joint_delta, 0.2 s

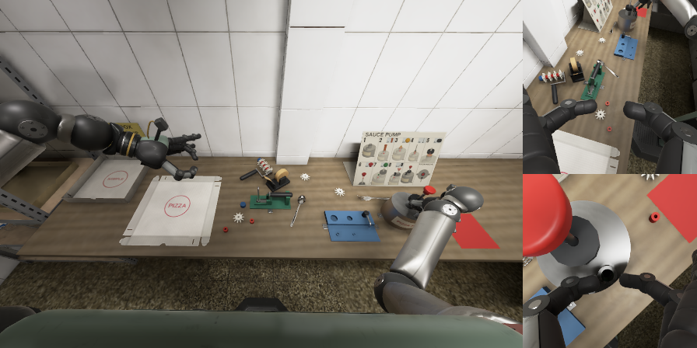R joints 16 13 42 87 19 -81 64, 491 -670 1003, 30 -33 -90, -62 -78 7, 22, tips 0 -21 129, 23 97 134, 0 18 131, -23 97 134. L joints 46 73 -31 120 -63 27 155, 483 191 1288, 18 -79 -59, -98 -22 0, 29, tips 0 25 129, 23 -101 130, 0 -22 131, -23 -103 129. Torso joints 930. Base. Camera 132 1 1653, 65 1 -76, 1 -100 0

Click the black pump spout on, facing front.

R500500500500500500500502t500499500i500504496m500501500r500504497 L500500500500500500500501t500501500i500499499m500500500r500501501 B500500500
